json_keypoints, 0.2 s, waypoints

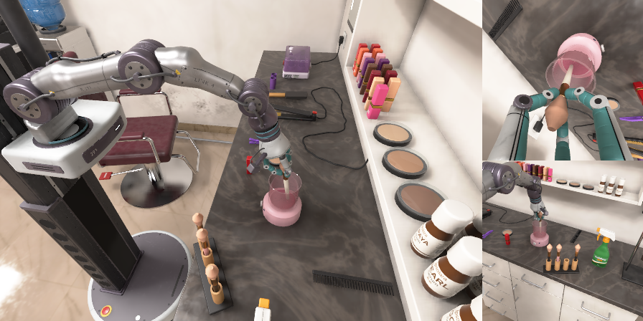R 649 36 177, 36 2 -93, -50 85 -17, 9, tips 0 -12 121, 9 5 120, -9 5 120. Camera 637 -450 654, -15 72 -67, 98 18 -3
{"arm": {"points": [606.3, 33.8, 288.8, 656.7, 24.0, 179.4, 642.3, 48.5, 174.4], "thumb": [0.0, -12.3, 121.3], "index": [9.1, 5.3, 120.4], "middle": [-9.2, 5.3, 120.4]}}

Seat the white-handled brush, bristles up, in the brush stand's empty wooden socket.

{"arm": {"points": [606.3, 33.9, 288.9, 657.1, 23.4, 179.6, 642.1, 49.0, 174.3], "thumb": [0.0, 6.6, 109.8], "index": [-12.5, -7.7, 102.7], "middle": [12.9, -7.7, 102.7]}}
